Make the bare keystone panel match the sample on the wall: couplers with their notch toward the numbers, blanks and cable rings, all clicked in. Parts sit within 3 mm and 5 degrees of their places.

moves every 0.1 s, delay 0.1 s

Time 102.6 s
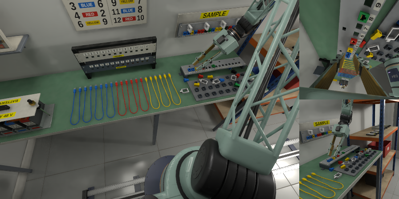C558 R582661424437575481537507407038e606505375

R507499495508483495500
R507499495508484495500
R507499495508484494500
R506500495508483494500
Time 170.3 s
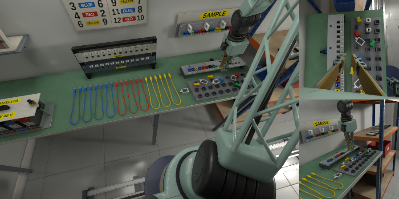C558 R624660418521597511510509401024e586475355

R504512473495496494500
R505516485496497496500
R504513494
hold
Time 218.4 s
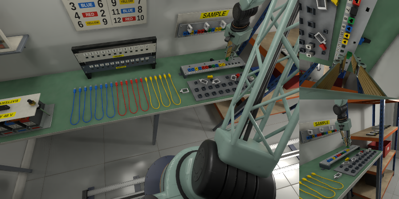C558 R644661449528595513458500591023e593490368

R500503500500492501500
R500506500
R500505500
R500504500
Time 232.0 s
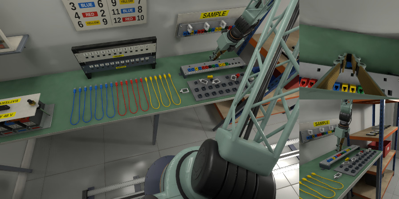C558 R622676459492595529597500524021e601499373

R500498500
R500490500
R501480499
R505471497500495500500
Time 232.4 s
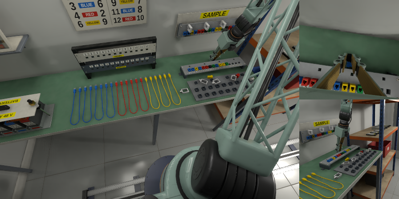C558 R622673459492595530597500524021e601498372

R511467494501489499500
R520470490501485499500
R527477488500483500500
R531485487500482500500
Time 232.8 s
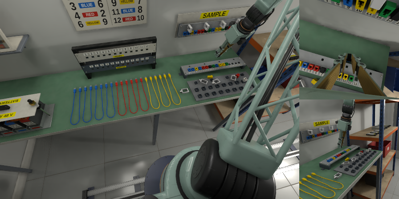C558 R629660456490595530592498540021e603490364

R532490485499482500500
R531499485499484500500
R529508487499487500500
R519516491499490501500
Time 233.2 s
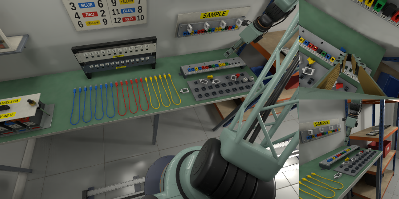C558 R642658450482595525578499562021e613491359

R508518495499494501500
R502513499
R500504500500499499500
hold
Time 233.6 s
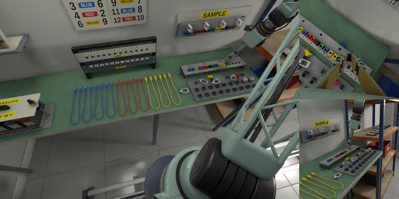C558 R646663448479595522573500568021e619497361

hold
R500504499
R500508499
R500509500
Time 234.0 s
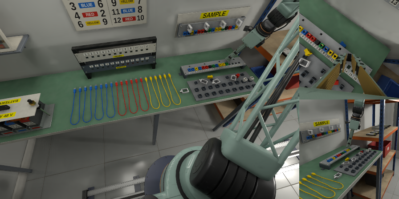C558 R646664448479595522573500568021e619498362

R501505500
hold
hold
hold
R500500500499500500510
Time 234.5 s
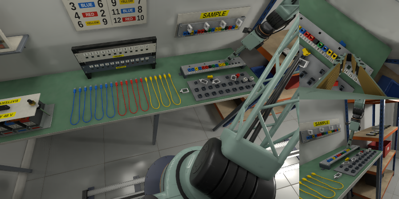C558 R646666448479595522573500568021e620499362

hold
hold
hold
R501494499
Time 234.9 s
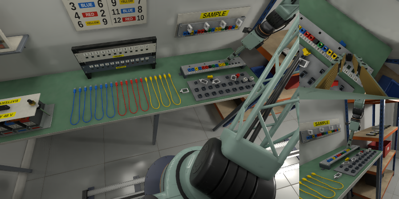C558 R646666448479595522573501568031e620499363

R502484497
R507475492500500500496
R512473487
R513482487500500500500
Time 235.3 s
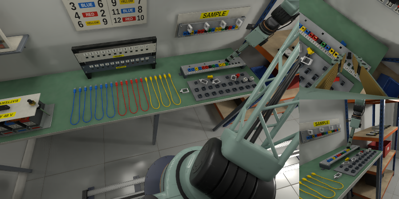C558 R648659446479595522573500568031e619495359

R508499491
R503510497
hold
R500501500
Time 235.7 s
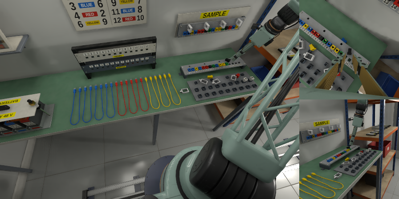C558 R651658442479595522573500568027e621493356

hold
hold
hold
hold
R499505500500501500500
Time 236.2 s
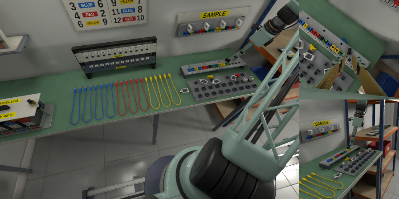C558 R651658443479595522573500568027e621493356

R498510501500502500500
R497514502
R497514503
R497512503
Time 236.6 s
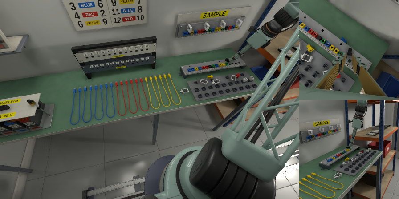C558 R650663443480595522574500567027e621495358

R498509502
R499506501
hold
hold
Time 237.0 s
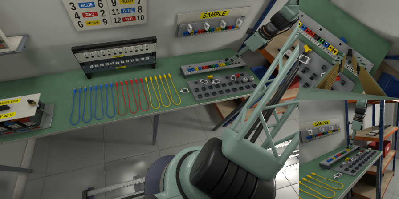C558 R649666444480595522574500567027e622498360

R500500500
R500501500500500500486
hold
hold
hold
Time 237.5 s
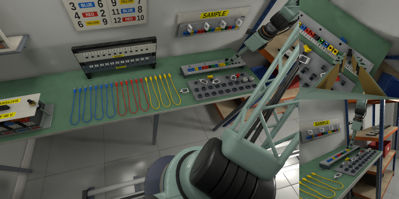C558 R649666444480595522574500567022e622498360

hold
hold
R500495500499499498500
R500488500498497495500
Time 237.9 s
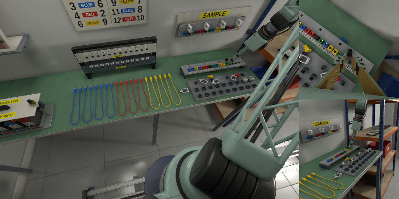C558 R649666444480595522574500567021e622498360

R499484500497495491500
R499487500495493486500
R499489499494491484500
R499491499494491483500
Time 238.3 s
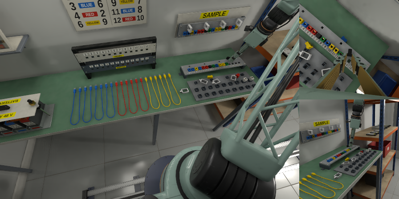C558 R649661444489598518569494572021e615493360

R499491499494491482500
R498492499494491482500
R497493499494491482500
R497493500494491482500
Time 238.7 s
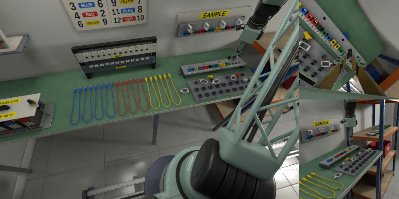C558 R649657443511599511556485582021e603488362

R497493499493491482500
R497494498493491482500
R496495498494491483500
R495495498494491483500
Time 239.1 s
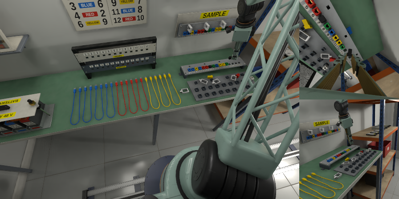C558 R648655442534594506539480590021e592486365

R495496498494491482500
R495497498494491482500
R494498498495491482500
R494498498495490483500
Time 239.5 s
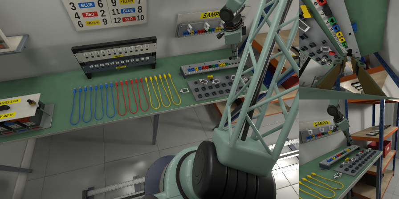C558 R646653441554584505521480596021e581487369

R494501498494490483500
R495503497494491483500
R495505498495491482500
R496506498495491482500
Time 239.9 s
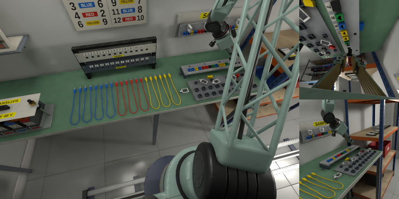C558 R644653440572569509503485599021e572492375

R497508499494491483500
R499509500494492483500
R499511499495492483500
R499513499496492485500
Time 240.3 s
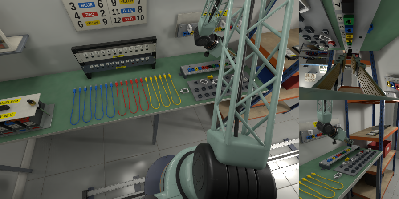C558 R643656440585551515486494599021e566502385

R499512500497494489500
hold
hold
hold
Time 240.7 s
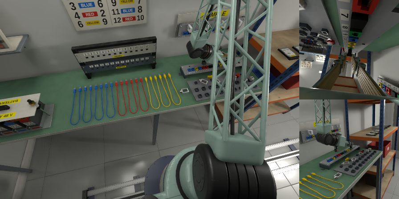C558 R642660439590538521477501597021e563513393

hold
R501503499
R502506499
R501507500
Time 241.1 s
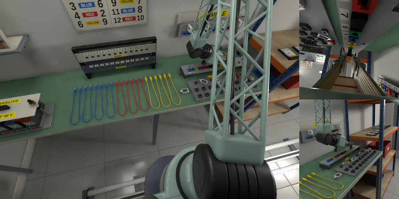C558 R642660440590539520478501597021e563513393

R500507500
R500507500
R500507500
R500507500
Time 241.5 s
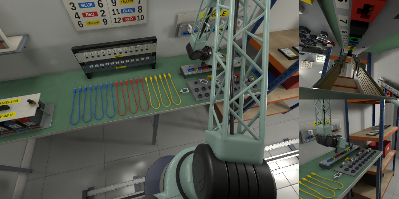C558 R643663439590538520478500597021e564516395

R500507500
hold
hold
R500500499
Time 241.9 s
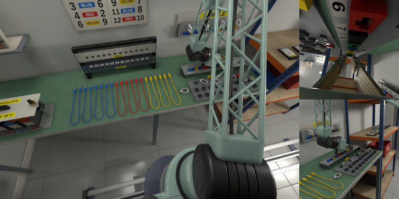C558 R643666439590538520478501598021e564519396

hold
R500500500501500500510
hold
R500500500500500500500
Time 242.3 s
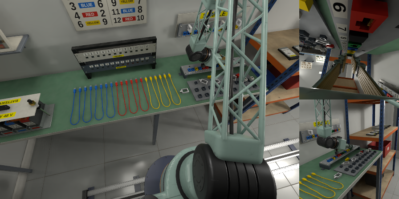C558 R643666439590538521478500597021e564518396

hold
R499499499
R492494498499499501500
R486489496497499503494
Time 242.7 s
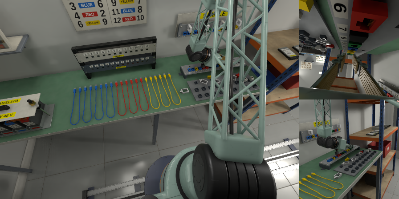C558 R642666439590539521477500597031e564518396

R487485492494498507500
R492485489490497511500
R501487485488497513500
R507491486488497515500
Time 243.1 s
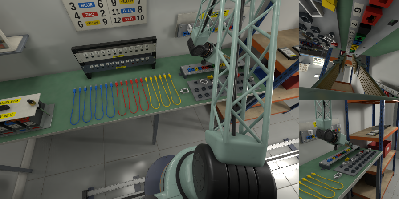C558 R638660435584550520473508596025e562507389

R511494487489497516500
R511495488490496516500
R511497489490495516500
R512498489491495516500
